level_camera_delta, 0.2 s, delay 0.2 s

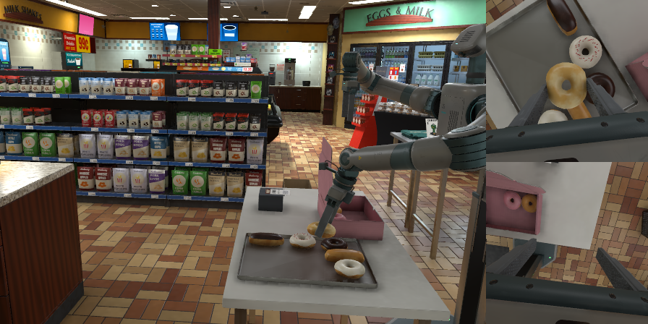R 495 215 1896, 0 100 0, 6 0 100, 128. L 279 518 1259, -28 95 15, 47 0 88, 80. Base. Camera 630, 0 23 97, 100 -2 0

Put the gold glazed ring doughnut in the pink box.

R500500500 L603490561500443500499 B500500500
